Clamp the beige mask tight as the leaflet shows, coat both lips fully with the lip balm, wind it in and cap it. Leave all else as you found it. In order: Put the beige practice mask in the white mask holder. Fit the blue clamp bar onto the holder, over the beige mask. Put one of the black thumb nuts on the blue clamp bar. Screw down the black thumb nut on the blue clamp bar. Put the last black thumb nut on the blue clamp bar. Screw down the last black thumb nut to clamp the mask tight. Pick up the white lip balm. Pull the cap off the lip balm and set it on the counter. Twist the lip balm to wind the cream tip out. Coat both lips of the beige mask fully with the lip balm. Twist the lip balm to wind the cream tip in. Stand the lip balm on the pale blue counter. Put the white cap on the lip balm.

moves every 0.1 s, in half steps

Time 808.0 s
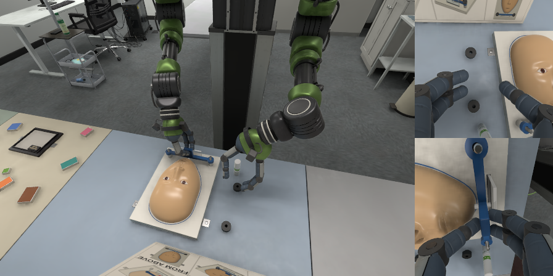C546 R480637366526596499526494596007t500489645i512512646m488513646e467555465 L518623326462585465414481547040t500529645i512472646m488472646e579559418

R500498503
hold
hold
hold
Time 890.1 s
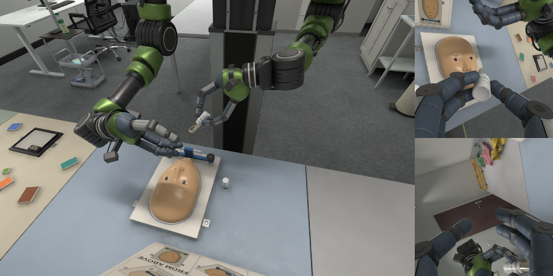C546 R481584326594520473487596526030t500476645i512523647m488523647e461560418 L496591356434571474429454554009t500514645i512486646m488488646e595554431

R500500500 L433572534512480428500
L431574533510472434500
L433576531506468442500
L441572528503468452500
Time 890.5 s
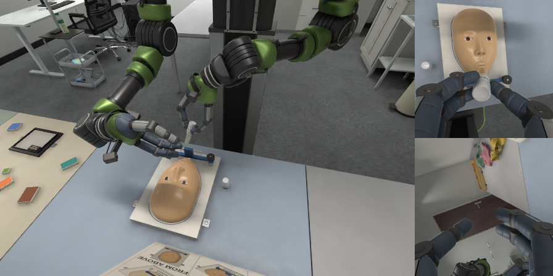C546 R481584325594520473487596526030t500476645i512523647m488523647e461560418 L487603360466590474412479543009t500514645i512486646m488488646e592559412

L449564524500470460500
L466554515500478473500
L478542507498486485500
L493528502498492493500
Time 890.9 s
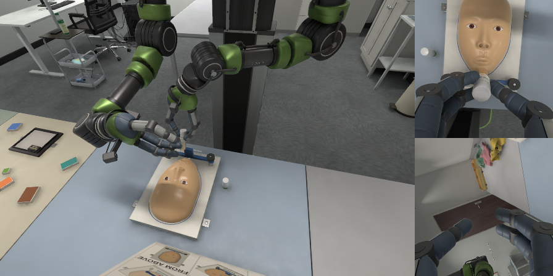C546 R481584325594520473487596526030t500476645i512523647m488523647e461560418 L479615363492595471404500528009t500514645i512486646m488488646e582561404

Lt500483492i500518492m500514494
L502504501t500485494i500516493m500512495
hold
hold
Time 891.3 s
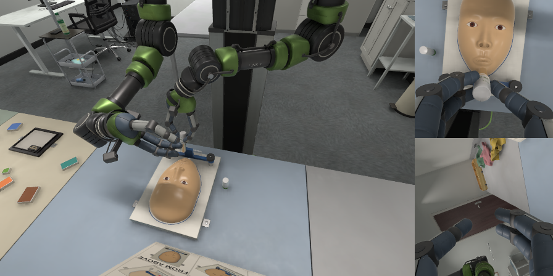C546 R481584325594520473487596526030t500476645i512523647m488523647e461560418 L478617363493595470404501526010t500514645i512486646m488488646e581561404

L502504489502500504500
L504512477
L507518471503500505500
L507520474
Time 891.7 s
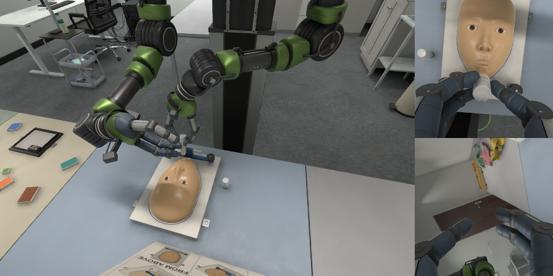C546 R481584325594520473487596526030t500476645i512523647m488523647e461560418 L479618360491595471404499526010t500514645i512486646m488488646e581561404

L506520478502500504500
L503518484
L502518491500500503500
L500514497
